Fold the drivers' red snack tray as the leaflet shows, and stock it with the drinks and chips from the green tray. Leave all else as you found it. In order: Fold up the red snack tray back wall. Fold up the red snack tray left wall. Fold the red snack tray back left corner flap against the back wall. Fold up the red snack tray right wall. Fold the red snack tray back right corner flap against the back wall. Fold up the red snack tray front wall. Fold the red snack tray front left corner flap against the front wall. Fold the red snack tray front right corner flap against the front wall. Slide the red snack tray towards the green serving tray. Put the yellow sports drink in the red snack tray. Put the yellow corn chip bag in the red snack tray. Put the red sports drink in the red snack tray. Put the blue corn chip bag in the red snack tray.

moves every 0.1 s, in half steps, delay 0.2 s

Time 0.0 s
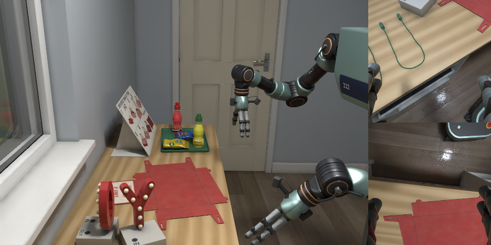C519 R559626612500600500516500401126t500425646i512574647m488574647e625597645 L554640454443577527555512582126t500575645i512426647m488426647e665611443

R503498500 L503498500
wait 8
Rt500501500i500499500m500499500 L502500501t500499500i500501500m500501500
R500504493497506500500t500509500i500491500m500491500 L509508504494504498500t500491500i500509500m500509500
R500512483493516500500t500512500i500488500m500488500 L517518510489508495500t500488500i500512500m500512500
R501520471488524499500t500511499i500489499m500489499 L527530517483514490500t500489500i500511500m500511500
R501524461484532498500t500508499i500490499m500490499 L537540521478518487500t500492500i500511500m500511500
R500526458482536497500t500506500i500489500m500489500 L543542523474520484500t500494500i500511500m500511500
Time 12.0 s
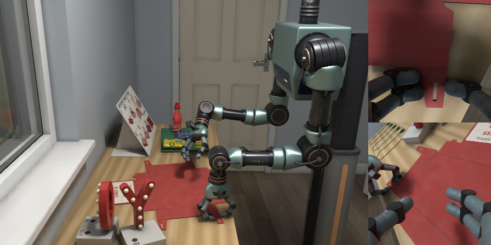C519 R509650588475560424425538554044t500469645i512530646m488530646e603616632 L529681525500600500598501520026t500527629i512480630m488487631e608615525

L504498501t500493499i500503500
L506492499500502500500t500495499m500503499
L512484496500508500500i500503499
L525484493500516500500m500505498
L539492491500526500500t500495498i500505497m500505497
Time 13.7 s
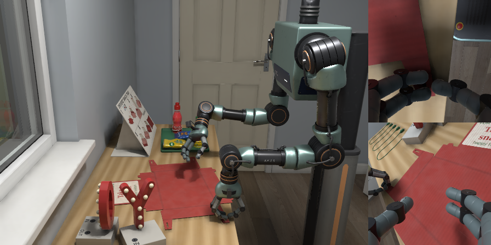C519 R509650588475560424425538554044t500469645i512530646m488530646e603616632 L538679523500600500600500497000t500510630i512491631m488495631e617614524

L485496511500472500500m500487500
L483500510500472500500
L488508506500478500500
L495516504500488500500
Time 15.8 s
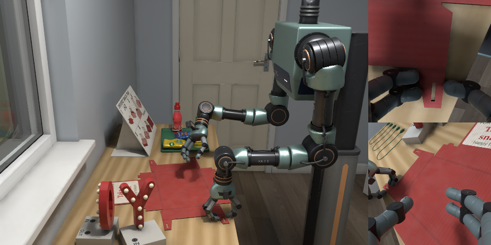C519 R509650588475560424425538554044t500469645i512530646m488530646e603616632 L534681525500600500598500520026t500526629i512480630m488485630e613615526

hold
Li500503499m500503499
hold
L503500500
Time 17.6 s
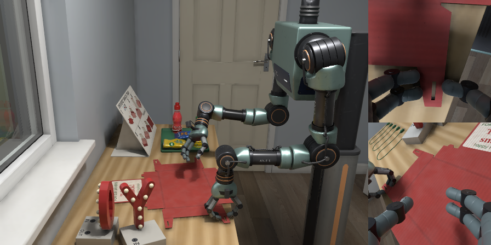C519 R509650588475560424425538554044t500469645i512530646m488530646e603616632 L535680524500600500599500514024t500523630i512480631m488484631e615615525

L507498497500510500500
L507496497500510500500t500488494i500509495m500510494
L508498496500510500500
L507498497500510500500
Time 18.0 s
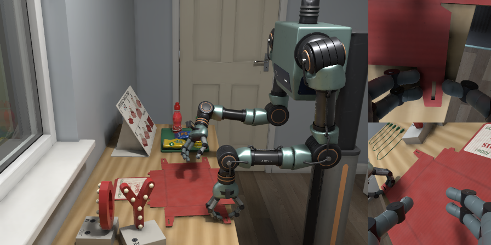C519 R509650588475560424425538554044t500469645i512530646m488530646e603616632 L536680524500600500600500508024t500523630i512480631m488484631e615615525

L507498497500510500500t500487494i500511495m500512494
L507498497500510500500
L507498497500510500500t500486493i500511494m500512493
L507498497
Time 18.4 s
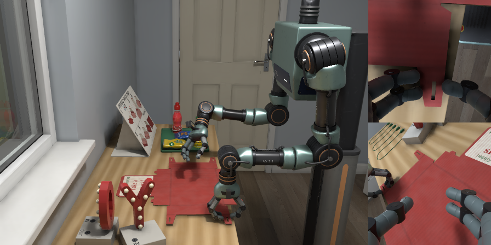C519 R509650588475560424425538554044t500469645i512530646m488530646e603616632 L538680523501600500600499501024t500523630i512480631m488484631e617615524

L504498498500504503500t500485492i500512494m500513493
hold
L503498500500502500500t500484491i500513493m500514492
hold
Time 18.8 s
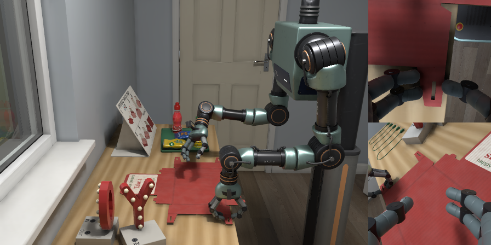C519 R509650588475560424425538554044t500469645i512530646m488530646e603616632 L538680523500600500600500498024t500523630i512480631m488484632e617614524

hold
R502520501 Lt500483490i500514492m500515491
R502546504500502500500
R503576507
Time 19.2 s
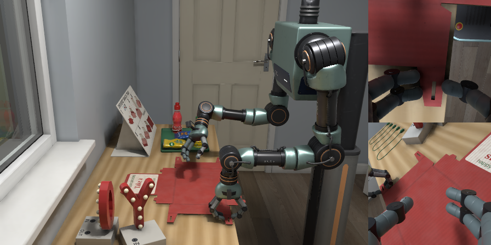C519 R509650588475560424425538554044t500469645i512530646m488530646e603616632 L538680522500600500600500497024t500523630i512480631m488484631e617614523

R503592507499504502500
R503586507500504503500
R502568504
R502542501
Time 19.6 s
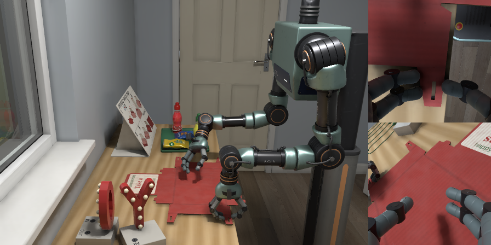C519 R509666589474560424426538555044t500469645i512530646m488530646e602616633 L538680522500600500600500497024t500523630i512480631m488484631e617614523

R502524501 L502496501
R504514501 L501488506502500501500
L501478513504500501500
R508512499m500506502 L501466523510500500500
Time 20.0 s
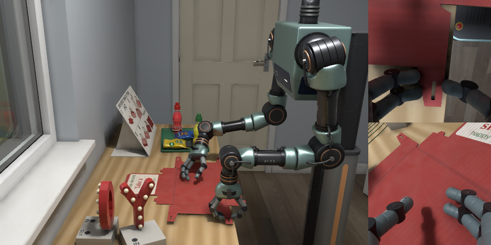C519 R508673590472560425426536556041t500469645i512530646m488525645e601616634 L538679523500600500600500497024t500523630i512480631m488484631e617614524

Rm500508503 L500456532517502500500
Rm500509503 L498454538522502501500
Rm500510503 L497458542522502501500
Rm500511503 L498470540519500501500
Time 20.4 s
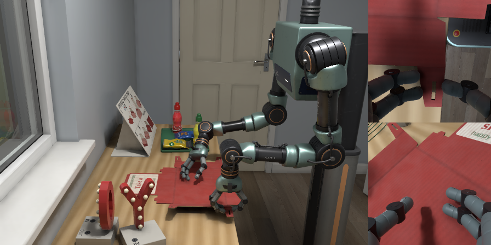C519 R508673590472560425426535557041t500469645i512530646m488525645e601616634 L539672527501600509600500497024t500523630i512480631m488485631e618614524

Rm500512504 L498482530512500501500
Rm500513504 L498500503502502501500
L496518478492502501500
Rm500515504 L497530463484502501500
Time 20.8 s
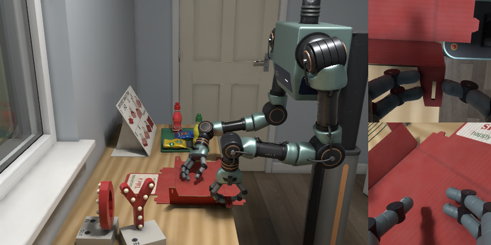C519 R508673590472560425426535557041t500469645i512530646m488525645e601616634 L539668532501599517600500497024t500523630i512480631m488485631e618614524

R507508497 L497534466480502501500
R507492497m500516503 L497522480484502501500
R503470500499500494500m500517503 L499506492
R483446510493508493500m500515502 L501498498498502506500
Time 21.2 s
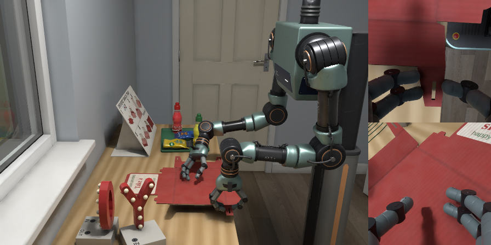C519 R509672590472560425426536557043t500469645i512530646m488528647e602616634 L539674526501600506600499497024t500523630i512480631m488485631e617614524

R463432521487516491500m500502500 L504498498500500510500
R452442530483520490500m500491498 L507496500501500513500
R447462533479524488500m500489498 L507496500501500513500
R442474537480526486500 L506498502501500513500
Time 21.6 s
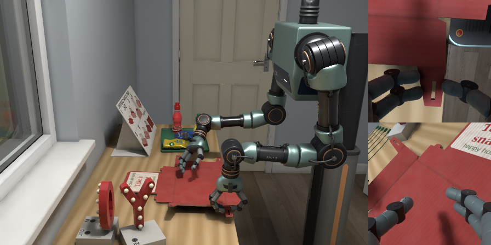C519 R504662592470557424432543559049t500469645i512530646m488540649e601616636 L539674525497600505600504497024t500523630i512480631m488484631e619614524

R439476538479526485500m500496499 L504498501501500513500
R440474536479526488500 L504496501501500513500
R443474536479528488500 L506496499499500512500
R443474536480528486500
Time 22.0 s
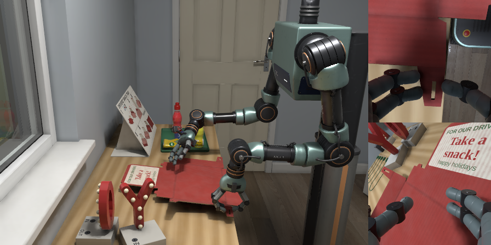C519 R491657600461549422448558563044t500469645i512530646m488531647e593615643 L539673525488599506599512497024t500523630i512480631m488484632e625613524

R440476536480528486500 L503498500499500504500
R434488534480526486500
R426502531481524489500
R432526520487516494500
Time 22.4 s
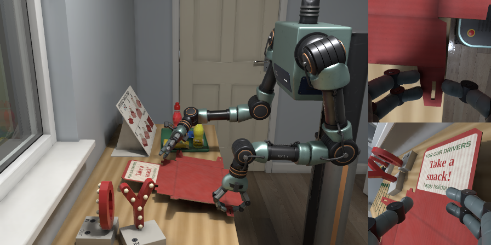C519 R476652608450542424469573561044t500469645i512530646m488530647e584613648 L540673525484599505599516497024t500523630i512480631m488484632e628612525

R440548509495510497500
R453556501 L503500500
R462548498500502500500
R477534498
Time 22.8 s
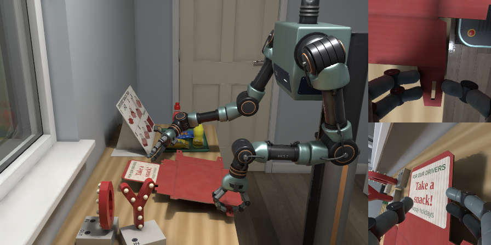C519 R463660611445539426477578558044t500469645i512530646m488530647e569607647 L539673525484599505599516497024t500523630i512480631m488484632e628612525

R491516499
hold
hold
hold
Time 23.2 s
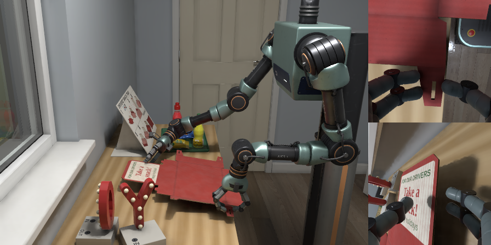C519 R460665611445539426477578558044t500469645i512530646m488530647e561603646 L539673525484599505599516497024t500523630i512480631m488484632e628611525

R503500490
R502500480
R502502467 L500498500501500498500
R502504462500502500500 L498500499501500496500t500486493i500511495m500512493
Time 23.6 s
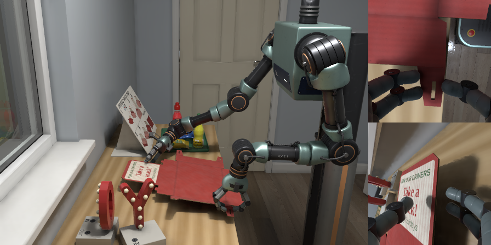C519 R460665610445539426477578558044t500469645i512530646m488530647e561603645 L540673525484599505599516497024t500523630i512480631m488484632e629611525

R502504462 L498500499501500496500t500495498i500504499m500504498
R502502472 Lt500501500i500499500m500499500
L503498500t500502500i500498500m500498500
L503496500t500504500i500496500m500496500
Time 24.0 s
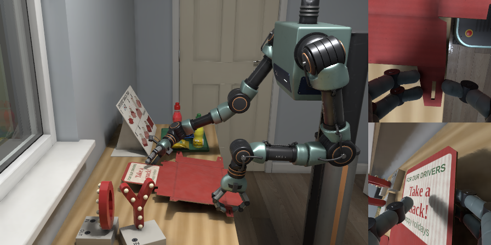C519 R460666602444539427477578559044t500469645i512530647m488530647e562604641 L539673525487599506599513497024t500523630i512480631m488484632e627612524

R503498500 L503484500t500506500i500493500m500491500
Ri500499500 L502470501t500508501i500491500m500487500
L499454509503500500500t500505500m500489499
L493446520510502497500
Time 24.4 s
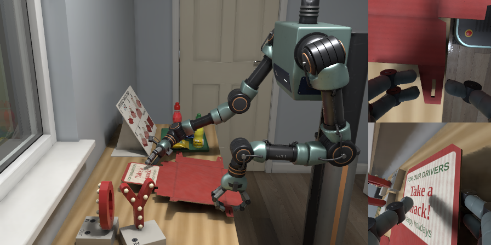C519 R460666602444539427477578559044t500469645i512530647m488530647e562604641 L539671525487599506599514497034t500528630i512475631m488478632e627612524

L485458541519504494500t500500499i500499499m500498499
L476480561529506494500
L472500574533508492500
L471504575536508491500
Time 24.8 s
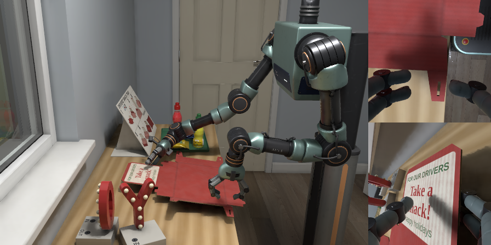C519 R460666602444539427477578558044t500469645i512530647m488530647e562604640 L536663533490598518599511496044t500532629i512470631m488470631e621613527

L474506575536506491500
L475506573536506491500
Ri500499500 L474506575536506491500
L474504572536506491500
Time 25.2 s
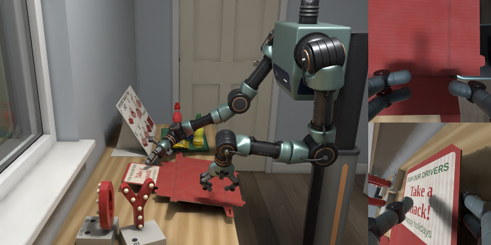C519 R460666602444539427477578558044t500469645i512530647m488530647e562604640 L531664549498591541600505493044t500531629i512470630m488470631e612615528

L478504558532506493500
L482504546526504494500
L488504538522504496500
R503496500 L488508538521504495500
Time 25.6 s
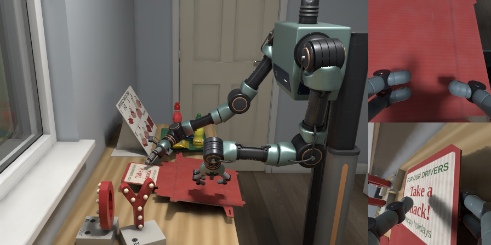C519 R460666602444539427477578558044t500469645i512530647m488530647e562604640 L526665562504581559599502490044t500531629i512470630m488470631e604615528

L484534543522502496500
L482558546521502498500
L489562529
L496550512503500500500
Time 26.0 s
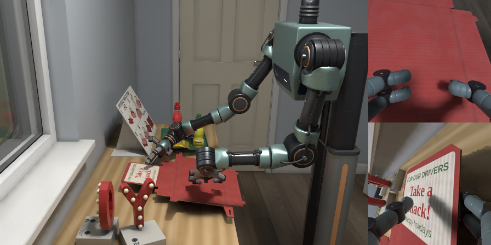C519 R460666602444539427477578558044t500469645i512530647m488530647e562604640 L523671572509570571599500488044t500531629i512470630m488470631e596615528

L502536501497500500500
L506526499
L507518497m500498502
Ri500496499 Lm500497504
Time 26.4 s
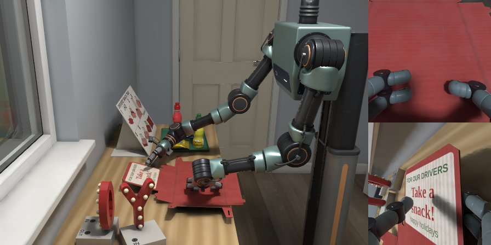C519 R460667602444539427477578558045t500469645i512533647m488530647e562604640 L521678574508569572599501487043t500531629i512470630m488472628e592615528

Ri500495499 Lm500496505
hold
R500494500502498501500i500494499 Lm500495506
R504484501504492505500 Lm500494506
R509474501507486510500 Lm500493506
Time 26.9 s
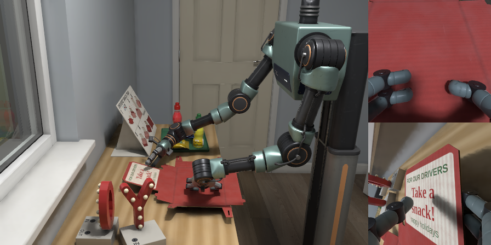C519 R460666602445539426477578558045t500469645i512532647m488530647e562604640 L521678574508569572599502487043t500531629i512470630m488473628e592615528

R513472502508484513500i500493498 Lm500492507
R514474500508484513500
R514476500508484513500 Lm500491507
R514476500508484513500i500494499 Lm500490507
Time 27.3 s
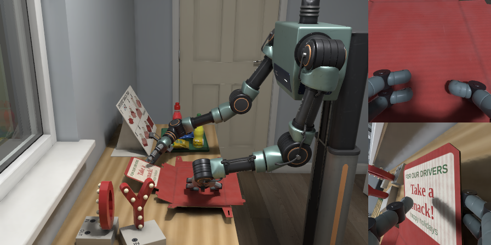C519 R463661602449539423465573559044t500469645i512531646m488530647e564605642 L521678574508569572599502487043t500531629i512470630m488473629e593615528

R519474501508482513500i500494499
R520474499508482513500 Lm500489507
R520476499508482516500
R520476499508482516500 Lm500488508
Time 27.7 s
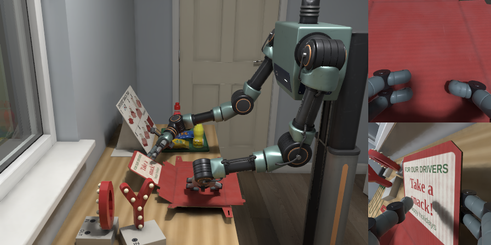C519 R466657602455539419452566558044t500469645i512530646m488530647e567607644 L521678574507569572599502487043t500531629i512470630m488472629e593615528

R523478499510480514500 Lm500487508
R524478500508480513500
R524480500508482513500 Lm500486508
R523482502508482513500t500502500i500497500
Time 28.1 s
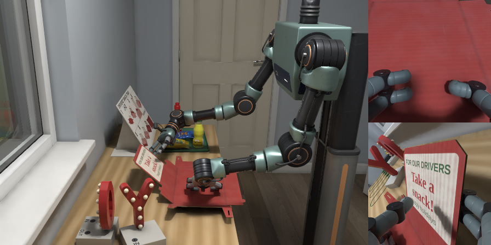C519 R470653602461540417440557556044t500469645i512530646m488530647e568607645 L521678574507569572599502488043t500531629i512470630m488472630e593615528

R523484502508482513500t500505499i500496499m500496499 Lm500485507
R523484502508482513500t500511497i500491498m500490498 Lm500485507
R523486502508482513500t500517495i500486497m500485496 Lm500484507
R522486503508482513500t500511497i500489498m500489497
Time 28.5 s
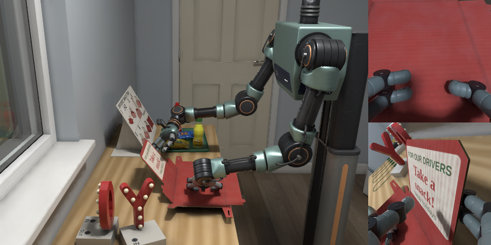C519 R476649603469542414427547549037t500474644i512528646m488529646e571608647 L521678574507569572599502488043t500531629i512470630m488472630e593615528

R524488505508480513500t500507498i500492498m500491497 Lm500483507
R525488503508480513500t500489504i500505502m500503502
R525490503510482514500i500508503m500505502
R525490503510482514500t500494503i500505502m500503501 Lm500483507
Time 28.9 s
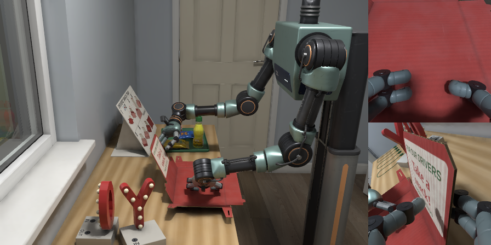C519 R480647603476544413418538542018t500485641i512519644m488521645e572609648 L521678574507569572599502488043t500531629i512470630m488471630e593615528

R525492503508482513500t500504500i500496500m500496499 Lm500482507
R527492504508482513500t500512497i500489497m500489497
R525494503508482513500t500517495i500484496m500484496
R525494503508482513500t500511496i500488497m500487497 Lm500482507
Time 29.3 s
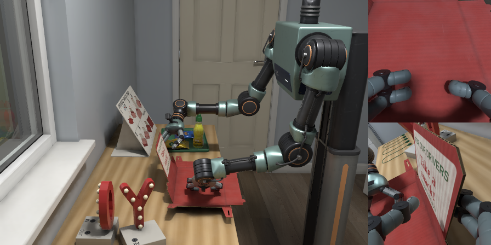C519 R485645604482547414410527533030t500479645i512525647m488527647e574609649 L521678574507569572599502488044t500531629i512470630m488471630e593615528

R525494503508482513500t500505498i500494498m500492498 Lm500481507
R527496504508482513500t500488505i500506503m500502502 Lm500481508
R527498504508482513500t500487505i500508503m500504502
R528498502510480514500t500493503i500505502m500502501
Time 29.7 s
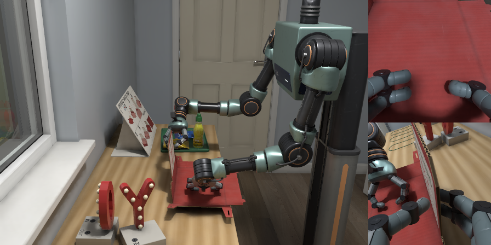C519 R490644604488551415404516523007t500491641i512514644m488517645e576610649 L522678573507569572599502488044t500531629i512470630m488471630e593615528

R536502501510476517500t500503500i500497500m500496499 Lm500481507
R543504501512476518500t500509497i500492497m500491497
R543506501506484512500t500516494i500486495m500484495
R539508501t500521489i500481492m500479492
